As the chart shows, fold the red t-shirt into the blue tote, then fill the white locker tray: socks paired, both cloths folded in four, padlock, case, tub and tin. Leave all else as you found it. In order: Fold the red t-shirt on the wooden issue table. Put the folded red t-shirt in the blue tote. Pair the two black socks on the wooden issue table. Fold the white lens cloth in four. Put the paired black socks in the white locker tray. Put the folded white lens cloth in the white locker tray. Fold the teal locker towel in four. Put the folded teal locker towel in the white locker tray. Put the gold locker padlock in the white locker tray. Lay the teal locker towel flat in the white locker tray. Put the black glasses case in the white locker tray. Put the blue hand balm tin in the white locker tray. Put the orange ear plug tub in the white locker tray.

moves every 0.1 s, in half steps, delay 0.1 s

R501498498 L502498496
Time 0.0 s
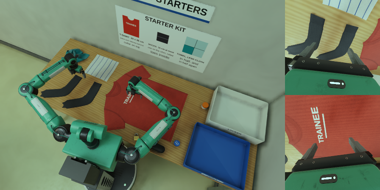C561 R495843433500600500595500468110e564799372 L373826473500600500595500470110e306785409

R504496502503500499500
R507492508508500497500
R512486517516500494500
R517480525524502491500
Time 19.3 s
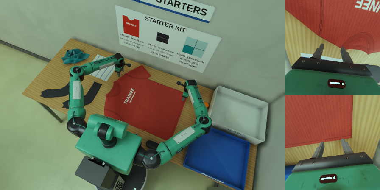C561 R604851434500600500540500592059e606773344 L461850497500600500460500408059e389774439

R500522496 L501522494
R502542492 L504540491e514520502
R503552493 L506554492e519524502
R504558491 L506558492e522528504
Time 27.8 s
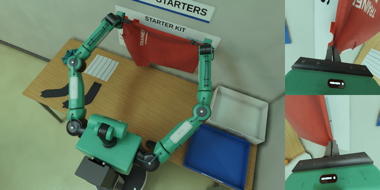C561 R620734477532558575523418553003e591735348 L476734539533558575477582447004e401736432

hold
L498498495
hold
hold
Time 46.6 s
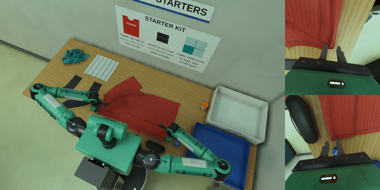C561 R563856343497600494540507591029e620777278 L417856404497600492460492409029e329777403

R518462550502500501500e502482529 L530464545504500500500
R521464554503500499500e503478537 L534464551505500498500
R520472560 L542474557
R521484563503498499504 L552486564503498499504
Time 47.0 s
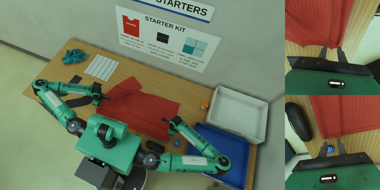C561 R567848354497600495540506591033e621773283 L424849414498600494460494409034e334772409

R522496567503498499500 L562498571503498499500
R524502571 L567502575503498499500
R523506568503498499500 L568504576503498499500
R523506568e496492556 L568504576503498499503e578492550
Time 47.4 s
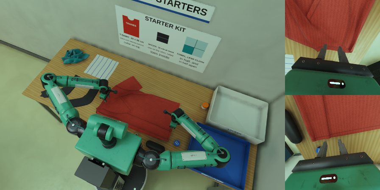C561 R572848369498600495539505592037e621771294 L437848430498600495461495408038e346770420

R524504571e493490558 L568506576e576492546
R524502571503498499503 L567504578504498497500e578496541
R523504570 L567504578
R523506570503498499504 L568504576504498500503
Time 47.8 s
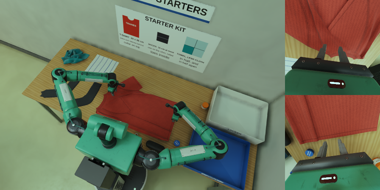C561 R577849384498600497538504593040e620770305 L451850446499600497462496407041e362768430

R523504570 L568504576
R524504571503498499500e487498556 L568506576e584508528
R524504571 L567506575504498497500e581510525
R523504570504500497500 L567504578504498497504e583514521
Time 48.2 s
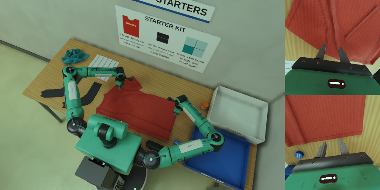C561 R583851399499600497537503593041e618771316 L466851462498600498463497407044e379770436

R521504569504500497503 L567504578e589514517
R523506568503498499500 L568506576503498499500
R525506569503498499500 L567504575
R522504566503498499500 L564504572
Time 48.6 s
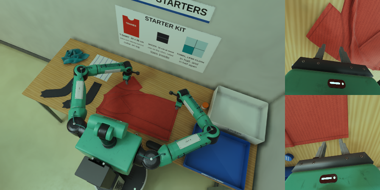C561 R588852414499600499536502593044e614771328 L481853478499600499464499407048e397772440

R516502551 L548504558503500499500
R511500534 L532502539503500499503
R504498515 L514498518
L503498504503500499500
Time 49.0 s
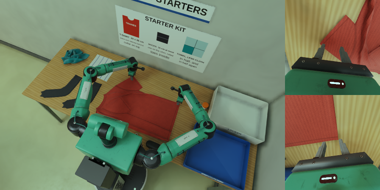C561 R592853424500600499535501594044e610773336 L491854489500600499465499406051e412777440

hold
hold
hold
L498498499
hold
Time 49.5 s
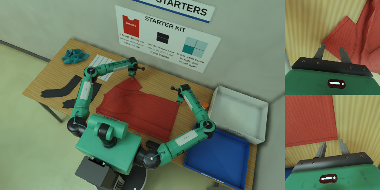C561 R592853424500600500535500594044e610774337 L491854490500600500465500407051e413777440

hold
hold
hold
R498498499
R496498498
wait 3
R498508499 L494510499e508500502
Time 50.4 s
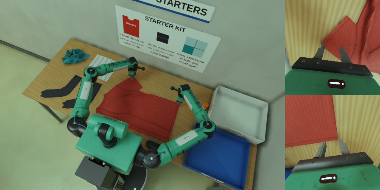C561 R592853424500600500535500594044e610774337 L491853490500600500465500407051e413777440

R499522497500500500494 L488522501e505510498
R498542495 L483540503e504522500
R498552495 L479552503e498536499
R496554494e494526513 L479556503e501536498
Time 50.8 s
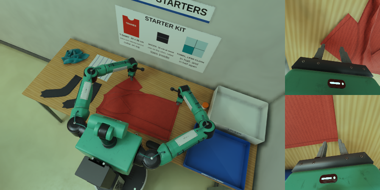C561 R592858424500600500535501594038e610775337 L489858490500600500464500407051e413778440

R497546496502502501500e493518515 L483546503
R496532498e492514512 L491532500
R498526495500500500497 L495526497
R499512497 L501512498
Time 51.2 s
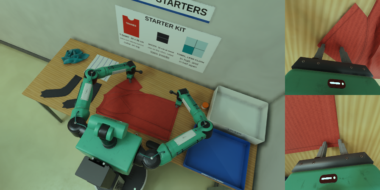C561 R591869423499600500536500593038e609780338 L485869491500600500465500406051e412784440

R499514497 L497514496
L499508497500500500497
hold
hold
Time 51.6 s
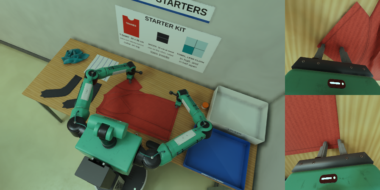C561 R591870423500600500536500593035e609781339 L486870491500600500464500407048e413785440

hold
hold
R499502497501500498494 L496508494500500500492
R498502495501500498490 L495508491500500500490
R497502492 L494508489500500500492
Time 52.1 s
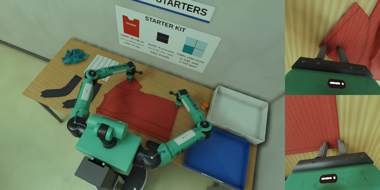C561 R591870423500600500536500593032e609781339 L486870491500600500464500407040e413785440

R495502491500500500490 L493508486500500500490
R496502489500500500490 L493508486500500500490
R497502492500500500496 L494508489499500502490
R495502491 L494508489497502501493
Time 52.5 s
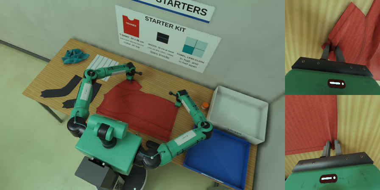C561 R591870422500600500535500594015e609781338 L485870489500600501464501407022e410784440

R495502491500502500496 L495508487498502499491
R495502491 L493508486500500500500
R495502491500500500495 L492508488500500500495
R496502489 L493508486
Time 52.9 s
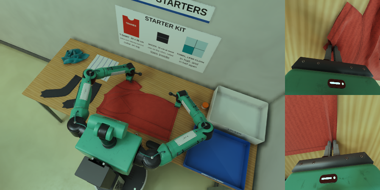C561 R590870421500600500536500593006e610781337 L484870487500600501464501407009e409784440

L492508488
R496502494 L494508489
R498502495
L496508494499500502490
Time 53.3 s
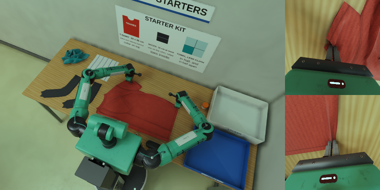C561 R590870420500600501536499593004e610781336 L484870486501600501464501407003e407784440

hold
L495506496
R499498497501500498500 L494498493500500500500
R498492495505500498500 L493486490504498497500
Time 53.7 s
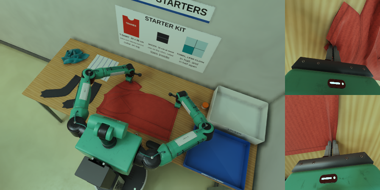C561 R590870419500600500536500593004e610781336 L484870486500600501464501407003e407783440

R498484495511500496500 L492466488509498495500
R497476492513500495500 L492446483514500493500
R497472492514500493500 L490438478516500494500
R496474489514500493500e506496492 L488444474514500493500e461460497
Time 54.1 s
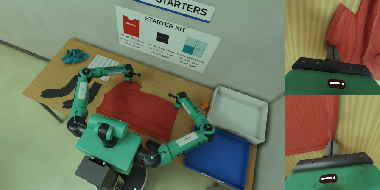C561 R590868419503600506536493593004e612779332 L483864484503600507464507407003e401779440

R494478489514500493500e510486478 L487452467514500493500e460464495
R495482487516500494500e511486476 L485458462514500493500e461466493
R494484484516500494500 L484462455511500494500e458474491
R493486481513502495500 L483462452511500494500
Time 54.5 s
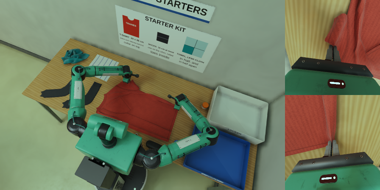C561 R589864417507598517535482592004e615776326 L480854477507598518465519408003e391771439

R493486481513502495500 L481464451513500495500
R495488482513500495500 L481468451513500495500
R495490482514500493500 L482474450511500494500
R493492481512500492500 L481482447511500494500
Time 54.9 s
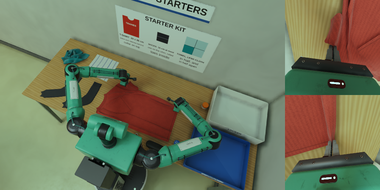C561 R588861413511596526535472589004e617775320 L476847468511596527466529411003e382766437

R491494481511500494500 L477490445513500495500
R491496481513500495500 L475494444513500495500e469494490
R492498479514500493500 L478496443511500494500e471498491
R494498480514500493500 L478498443511500494500e473502492
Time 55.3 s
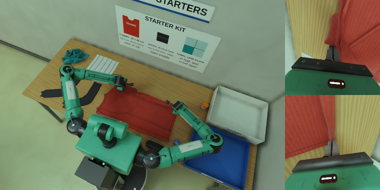C561 R586860410515593535533462587004e618776314 L472844457515592535467538414003e375765435

R493498481513500495500 L478502443511500494500e481508493
R493500481511500496500 L477508445511500494500
R493502481509500495500 L479516446511500496500
R492506483509500495500 L478524448510500498500
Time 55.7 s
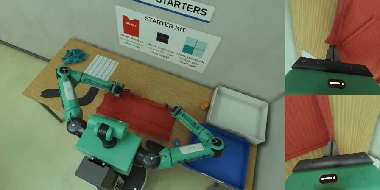C561 R585860406519588543531453583004e620777309 L468845445519588543469547417003e370766433

R494506484508500497500 L480526449508500497500
R492506483508500497500 L480528449506500496500
R492506483508500497500 L480528449506500496500
R492506483508500497500 L479528450508500497500e501528503
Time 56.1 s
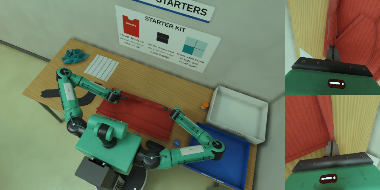C561 R584862402521585548530448580004e620779305 L464850435521585548470552420003e368772433

R493508486506500496500 L480534453e506528505
R495510487505500498500 L483540457505500498500
R495510487 L485542460
R497510488503500499500 L486542463503500499500
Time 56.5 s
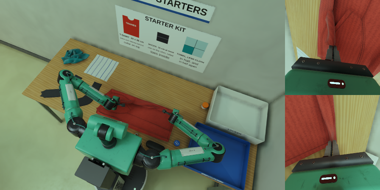C561 R583864400522583551529444578004e620782303 L460857425522583552471556423003e369778433

R496508489 L488534473
R497506492 L491524481
L496512489
hold
